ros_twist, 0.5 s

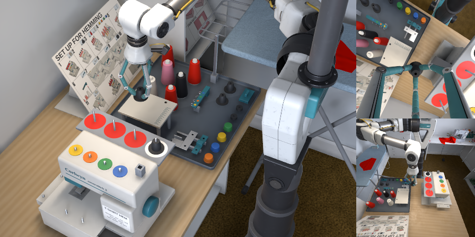R 511 -99 1043, 0 1 -100, 4 100 1, 22, tips 0 -17 199, 14 9 199, -16 9 199. Base. Camera -170 965 2243, 32 -61 -72, -89 -46 0

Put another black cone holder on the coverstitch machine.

twist: {linear: {x: 0.099, y: 0.185, z: 0.102}, angular: {x: 0.00, y: -0.01, z: -0.02}}
gripper: {position: 0.007}
thumb: {thumb_x: 0.000, thumb_y: 0.000, thumb_z: 0.000}
index: {index_x: 0.000, index_y: 0.000, index_z: 0.000}
middle: {middle_x: 0.000, middle_y: 0.000, middle_z: 0.000}
cmd_vel: {linear: {x: 0.000, y: 0.000}, angular: {z: 0.000}}
